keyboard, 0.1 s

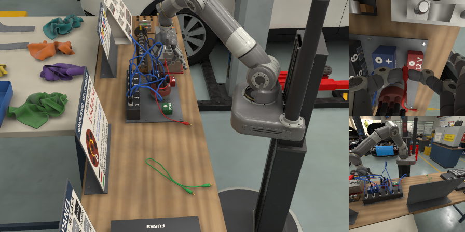R -9 1066 1871, 2 99 -14, 99 0 11, 7, tips 0 -19 157, 30 95 176, 0 11 160, -30 97 176. Base. Camera 1171, 2 60 80, 100 -3 0

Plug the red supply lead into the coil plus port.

> a10 f1 x7
